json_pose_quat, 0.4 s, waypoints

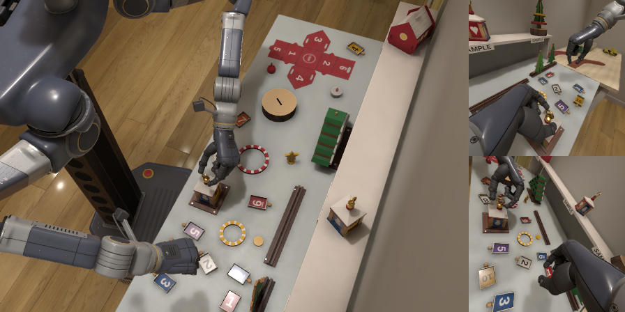R 330 -361 152, 0 0 -100, 83 55 0, 8, tips 15 30 124, 16 62 125, 6 44 74, -10 40 66, -21 39 60. L 322 -111 118, -47 -47 -74, -71 70 1, 18, tips 15 -24 124, 15 -69 125, 6 -44 74, -10 -40 66, -22 -40 59. Base. Camera 566 -665 1208, -14 49 -86, 98 21 -4
{"right": {"position": [0.330, -0.361, 0.152], "rotation": [0.002, -0.474, -0.881, -0.002], "gripper": 0.008, "thumb": [0.015, 0.030, 0.124], "index": [0.016, 0.062, 0.125], "middle": [0.006, 0.044, 0.074], "ring": [-0.010, 0.040, 0.066], "little": [-0.021, 0.039, 0.060]}, "left": {"position": [0.322, -0.111, 0.118], "rotation": [0.332, 0.362, -0.861, 0.135], "gripper": 0.018, "thumb": [0.015, -0.024, 0.124], "index": [0.015, -0.069, 0.125], "middle": [0.006, -0.044, 0.074], "ring": [-0.010, -0.040, 0.066], "little": [-0.022, -0.040, 0.059]}, "base": [0.000, 0.000, 0.000]}

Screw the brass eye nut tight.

{"right": {"position": [0.330, -0.360, 0.152], "rotation": [0.001, -0.474, -0.881, -0.001], "gripper": 0.007, "index": [0.016, 0.063, 0.125], "middle": [0.007, 0.044, 0.074]}, "left": {"position": [0.322, -0.109, 0.118], "rotation": [0.289, 0.551, -0.755, 0.210], "middle": [0.006, -0.044, 0.073], "little": [-0.021, -0.040, 0.059]}}
